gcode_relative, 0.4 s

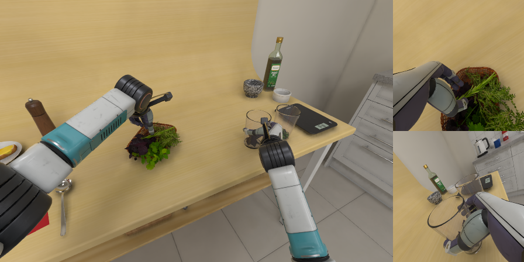R 526 -473 81, 93 0 -37, 0 -100 0, 74, tips 15 4 123, 21 95 121, 4 90 123, -12 90 120, -28 90 104. L 687 -122 81, 0 -14 -99, -100 -1 0, 27, tips 15 -27 122, 24 -68 123, 6 -69 123, -9 -32 79, -18 -32 70. Camera 125 -38 470, 72 -35 -59, -43 -90 0

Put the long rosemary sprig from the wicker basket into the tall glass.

T1 G91 G1 X3.2 Y1.8 Z-0.1 A0.0 B0.0 C0.1 S58.5
T1 M100 (thumb) -0.7 1.5 -0.7
T1 M100 (little) 0.2 -1.3 0.9
T2 G91 G1 X2.4 Y1.6 Z0.0 A0.0 B0.0 C0.1 S27.1
